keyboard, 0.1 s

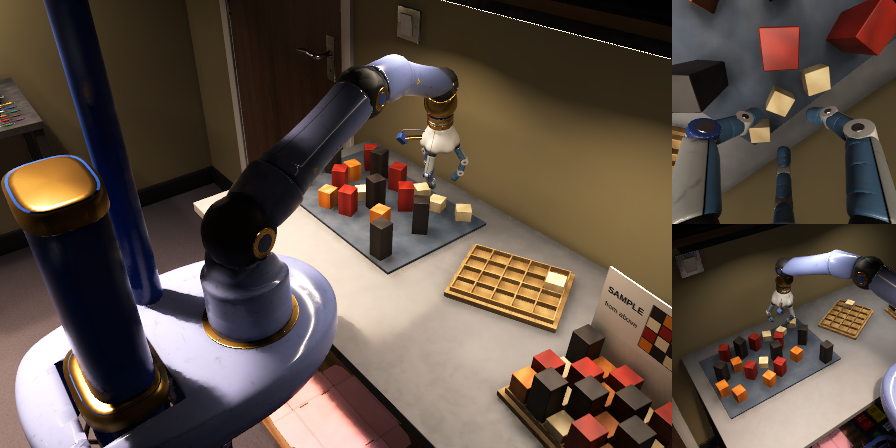R 242 710 1236, 8 99 11, 57 -14 81, 56, tips 0 -36 146, 31 18 147, -31 18 146. Base. Camera 817, -1 57 82, 100 2 0

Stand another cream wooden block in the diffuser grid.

> a1 f12 q1
